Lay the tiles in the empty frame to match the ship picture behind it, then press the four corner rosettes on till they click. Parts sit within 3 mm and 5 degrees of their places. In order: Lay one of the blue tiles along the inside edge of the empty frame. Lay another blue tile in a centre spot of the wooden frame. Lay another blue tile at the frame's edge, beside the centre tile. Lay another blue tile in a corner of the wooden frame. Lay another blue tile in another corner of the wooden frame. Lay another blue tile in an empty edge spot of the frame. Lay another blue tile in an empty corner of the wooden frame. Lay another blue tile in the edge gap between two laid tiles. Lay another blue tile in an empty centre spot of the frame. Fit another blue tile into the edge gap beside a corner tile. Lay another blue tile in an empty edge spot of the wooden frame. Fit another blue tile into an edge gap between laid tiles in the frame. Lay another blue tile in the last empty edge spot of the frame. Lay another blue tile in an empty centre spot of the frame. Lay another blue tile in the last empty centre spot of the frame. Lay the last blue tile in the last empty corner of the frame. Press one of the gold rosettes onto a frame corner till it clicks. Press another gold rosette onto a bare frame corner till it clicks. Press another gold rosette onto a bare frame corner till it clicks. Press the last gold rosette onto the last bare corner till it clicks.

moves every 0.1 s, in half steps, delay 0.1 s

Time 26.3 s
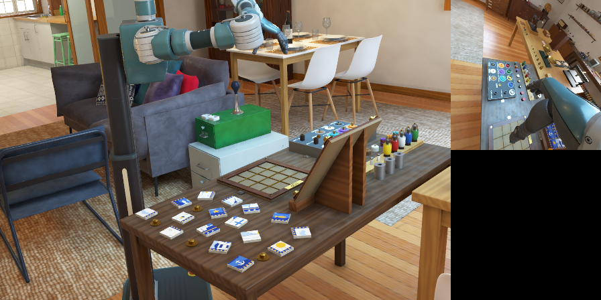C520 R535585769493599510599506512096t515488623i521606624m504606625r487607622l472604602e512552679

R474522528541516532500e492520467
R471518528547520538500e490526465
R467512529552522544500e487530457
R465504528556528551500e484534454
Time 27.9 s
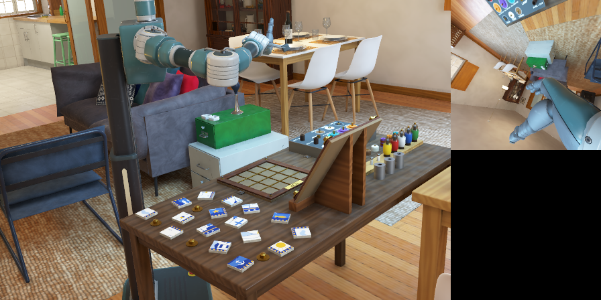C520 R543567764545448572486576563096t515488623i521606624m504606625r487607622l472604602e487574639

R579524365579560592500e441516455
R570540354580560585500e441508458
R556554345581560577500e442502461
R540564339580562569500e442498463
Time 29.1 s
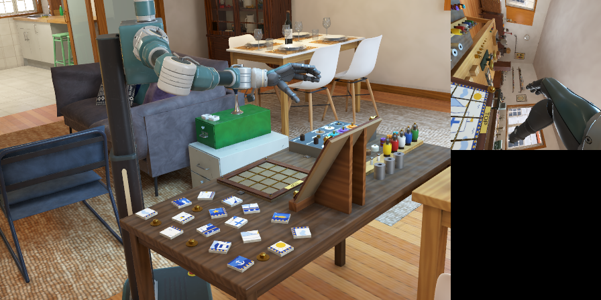C520 R558604673572543445570457557096t515488623i521606624m504606625r487607622l472604602e458571621

R445536416526548509500
R449528430520542507500
R456522444516536503500
R464516459511528502500
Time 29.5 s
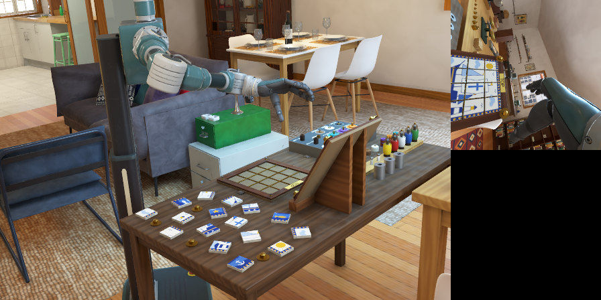C520 R547613654547560435586454521096t515488623i521606624m504606625r487607622l472604602e452568619

R472510471507520501500
R482504484504512501500
hold
R496498502
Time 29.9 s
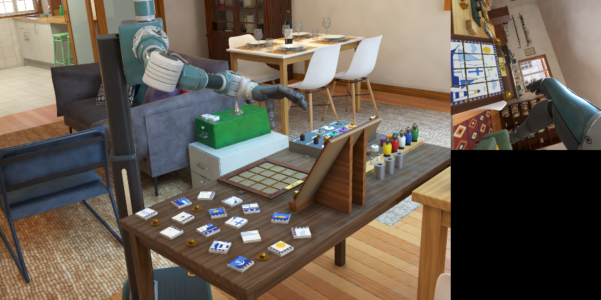C520 R540616647536564433589454504096t515488623i521606624m504606625r487607622l472604602e450567619

hold
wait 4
R495498503
hold
hold
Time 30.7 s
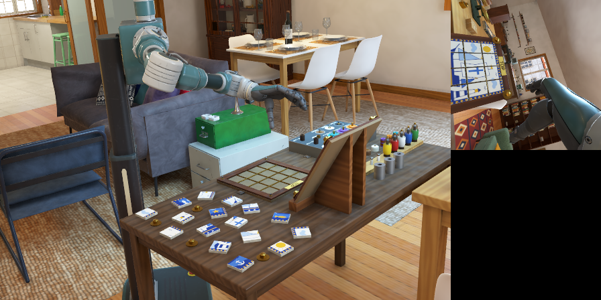C520 R540616647536565433589455504096t515488623i521606624m504606625r487607622l472604602e450567619

R497498503
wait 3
Ri501500500m501500500r500484501l500495502
Ri502500500r500456492l502471507
Rm502500500r502438465l506442492
Ri502500500r503451448l507441464
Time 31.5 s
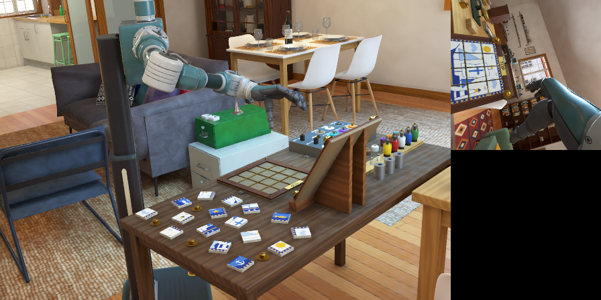C520 R540616647536565433589455504096t515488623i522605624m505606625r487588622l472596606e450567619

Rr503477457l505466455
Rr501496479l501492465
Rl500500488
Rt500501500i500496501m500498500r500501495l500500495
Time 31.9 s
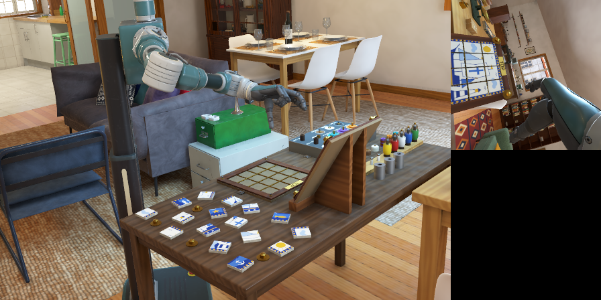C520 R540616647536565433589455504096t515488623i524605624m506606625r490539571l478539565e450567619

R494516498506500502500t500507501i500490501m500493500
R490542494515502507500t500511501i500493501m500488500
R482576487526504512500t500508501i500495500m500488500
R477600483535504514500t500506500i500496500m500495500
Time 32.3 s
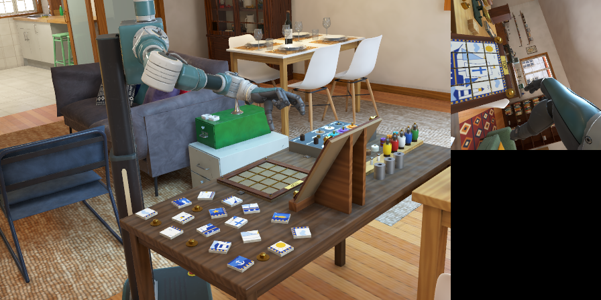C520 R539620647534568435590456502089t515494624i524597626m506600625r490540566l478539560e449567618

R477616480539504515500t500504500m500497500
R477622480541504517500t500510501i500497501m500496500l501500499
R480624483541506520500t500501500i500499500m500499500
R483626483541506520500
